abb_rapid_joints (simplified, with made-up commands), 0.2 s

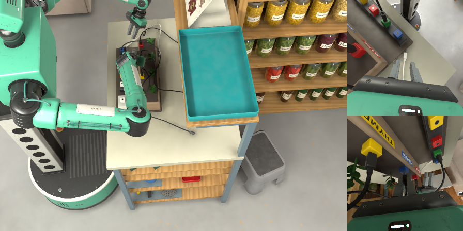R joints 75 10 -104 102 -142 43 -129, 502 191 133, 31 62 -72, -89 45 0, 11. L joints 41 60 -57 90 93 -96 56, 471 400 70, -42 -27 -87, -53 85 -1, 28. Torso joints 718. Base. Camera 512 -987 1649, 6 47 -88, 99 -15 -1
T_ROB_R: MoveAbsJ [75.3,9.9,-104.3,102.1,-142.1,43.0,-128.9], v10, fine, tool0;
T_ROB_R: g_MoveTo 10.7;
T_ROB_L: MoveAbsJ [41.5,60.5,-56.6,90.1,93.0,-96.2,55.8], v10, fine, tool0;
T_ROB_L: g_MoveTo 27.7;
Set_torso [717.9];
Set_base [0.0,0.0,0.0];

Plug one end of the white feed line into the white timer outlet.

T_ROB_R: MoveAbsJ [75.1,9.7,-104.6,101.6,-141.9,42.8,-129.1], v20, fine, tool0;
T_ROB_R: g_MoveTo 0.0;
T_ROB_L: MoveAbsJ [41.5,60.4,-56.6,89.9,93.0,-96.2,55.7], v10, fine, tool0;
Set_base [0.1,-0.1,0.0];
